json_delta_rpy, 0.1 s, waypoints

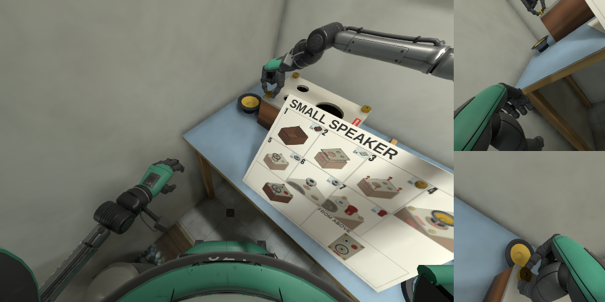R 620 -156 154, 0 -1 -100, 77 64 -1, 11, tips 16 29 124, 15 63 126, 7 45 69, -10 42 62, -21 40 56. L 369 166 -6, 39 -15 -91, -84 35 -41, 46, tips 15 -17 124, 21 -77 125, 4 -77 125, -13 -77 121, -27 -79 109. Base. Head 0 50. Camera 122 -10 526, 56 1 -83, 0 -100 -1

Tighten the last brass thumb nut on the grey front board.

{"right": {"position": {"x": -0.1, "y": 0.2, "z": 0.7}, "rotation": {"roll": -0.6, "pitch": 0.0, "yaw": 0.0}, "grip": 0.19, "thumb": {"thumb_x": -0.9, "thumb_y": -5.2, "thumb_z": -0.2}, "index": {"index_x": 1.5, "index_y": 4.2, "index_z": 0.0}, "ring": {"ring_x": -0.1, "ring_y": -0.1, "ring_z": -0.8}, "little": {"little_x": -0.4, "little_y": 0.1, "little_z": -0.9}}, "left": {"position": {"x": -0.2, "y": 0.2, "z": -0.8}, "rotation": {"roll": -0.1, "pitch": -0.2, "yaw": -0.9}, "grip": 0.48, "thumb": {"thumb_x": 0.1, "thumb_y": 0.2, "thumb_z": 0.0}, "index": {"index_x": 0.1, "index_y": -0.6, "index_z": 0.8}, "middle": {"middle_x": 0.5, "middle_y": -0.4, "middle_z": 0.0}, "ring": {"ring_x": 0.0, "ring_y": -0.1, "ring_z": 0.0}, "little": {"little_x": -0.4, "little_y": 0.3, "little_z": -0.4}}, "head": {"pan": -0.2, "tilt": -0.4}}
